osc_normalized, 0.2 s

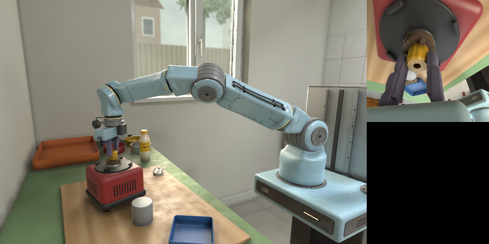R 673 -280 1038, 1 0 -100, -70 -72 -1, 27. Base. Camera 787 510 1277, -43 -88 -18, -90 44 -1

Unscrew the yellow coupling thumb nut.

[0.005, -0.009, 0.000, 0.000, 0.000, 0.201, 1.00, 0.000, 0.000, 0.000]
